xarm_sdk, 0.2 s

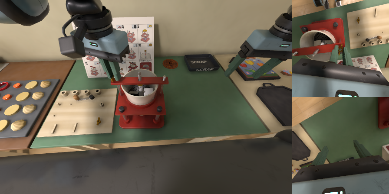R 420 -347 223, 0 -1 -100, 18 98 -1, 81. L 423 79 238, -1 0 -100, 41 91 -1, 15. Base. Head -4 56. Camera 194 -5 452, 55 -4 -83, -7 -100 0
right.set_servo_cartesian([420.2, -346.6, 223.4, -179.6, -0.1, 169.7])
right.set_gripper_position(628)
left.set_servo_cartesian([423.4, 79.4, 238.5, -179.7, -0.4, 156.0])
left.set_gripper_position(114)
base.move(0.0, 0.0, 0.0)
head.move(-3.8, 56.4)

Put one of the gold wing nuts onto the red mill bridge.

left.set_servo_cartesian([423.4, 79.3, 237.5, -179.3, -0.1, 128.7])
left.set_gripper_position(0)
head.move(-3.7, 56.3)
